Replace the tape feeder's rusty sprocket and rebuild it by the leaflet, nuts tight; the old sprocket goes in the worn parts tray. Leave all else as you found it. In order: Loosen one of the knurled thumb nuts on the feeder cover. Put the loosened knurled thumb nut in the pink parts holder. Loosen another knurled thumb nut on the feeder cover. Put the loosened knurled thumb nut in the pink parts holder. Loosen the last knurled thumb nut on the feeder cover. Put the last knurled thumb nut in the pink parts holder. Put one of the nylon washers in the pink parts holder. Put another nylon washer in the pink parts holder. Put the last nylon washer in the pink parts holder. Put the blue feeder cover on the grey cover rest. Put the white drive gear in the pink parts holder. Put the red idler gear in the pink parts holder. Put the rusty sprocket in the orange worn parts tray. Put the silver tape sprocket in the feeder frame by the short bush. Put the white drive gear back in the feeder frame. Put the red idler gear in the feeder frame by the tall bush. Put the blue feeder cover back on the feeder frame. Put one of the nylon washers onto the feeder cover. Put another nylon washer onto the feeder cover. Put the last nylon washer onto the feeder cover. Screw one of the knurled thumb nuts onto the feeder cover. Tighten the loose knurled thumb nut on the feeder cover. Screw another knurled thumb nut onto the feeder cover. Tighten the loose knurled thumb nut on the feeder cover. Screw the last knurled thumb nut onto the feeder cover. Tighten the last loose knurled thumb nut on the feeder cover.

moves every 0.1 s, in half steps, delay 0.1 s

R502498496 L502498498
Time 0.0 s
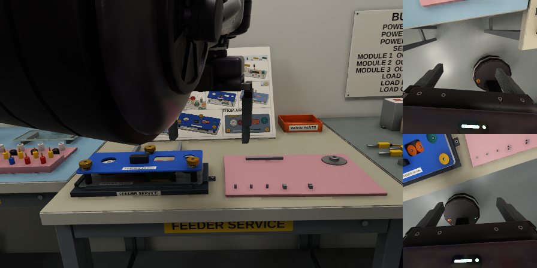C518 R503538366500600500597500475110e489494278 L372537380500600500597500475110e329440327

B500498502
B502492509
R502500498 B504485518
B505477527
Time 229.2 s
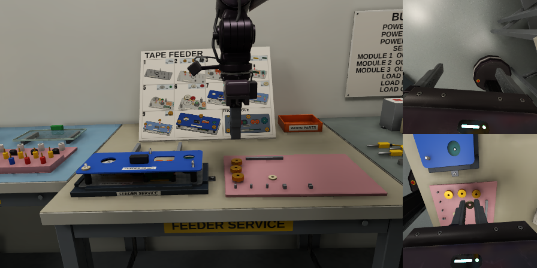C518 R515552410500600500503500600017e580452427 L394537317500600500566500575110e421440254

R382498504e386522490
R383498503
R385498504
R396498504
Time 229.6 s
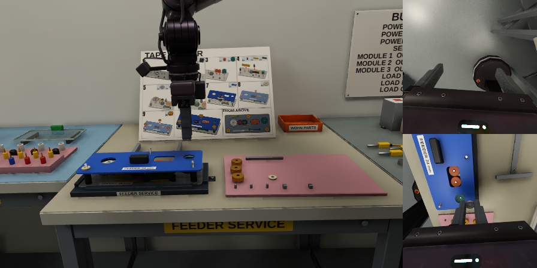C518 R488552411500600500503500600017e555456426 L393537317500600500566500575110e421440254

R422498504
R451498503
R480498502
hold
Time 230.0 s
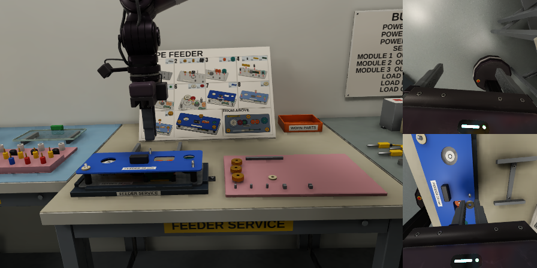C518 R469552412501600500503500600017e539457420 L393538317500600500566500575110e421440254

hold
hold
hold
R501512498
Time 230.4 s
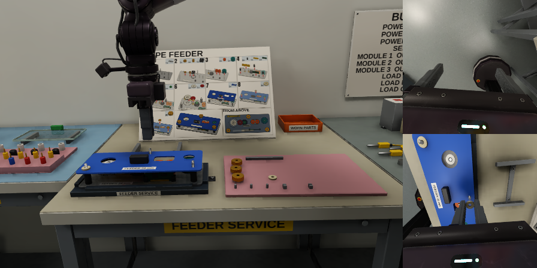C518 R469552412500600500503500600017e538457420 L394537317500600500566500575110e421440254

R503524499
R503524499
R502516501
R504510500
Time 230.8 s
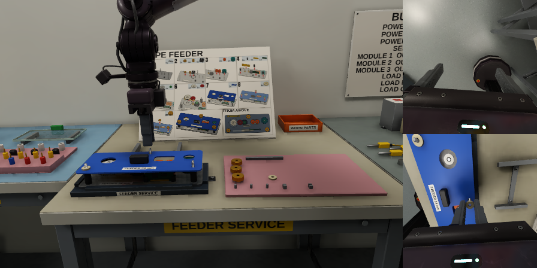C518 R469556412500600500503500600017e537459419 L393538317500600500566500575110e421440254

R504506500
R503504499
R503506499
R503508499
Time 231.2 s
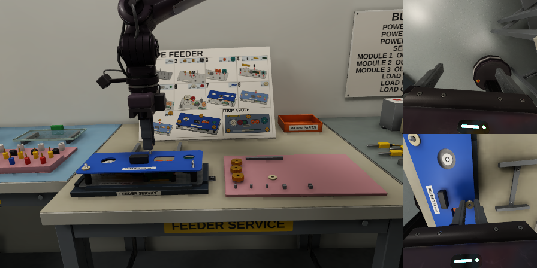C518 R469558412500600500503500600017e537460418 L393537317500600500566500575110e421440254

R503510499
R503512499
R503512499
R503506499
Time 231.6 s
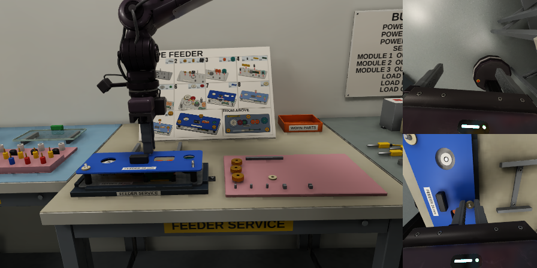C518 R469560412500600500503500600017e537461417 L393537317500600500566500575110e421440254

hold
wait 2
R504498500
R506498501
hold
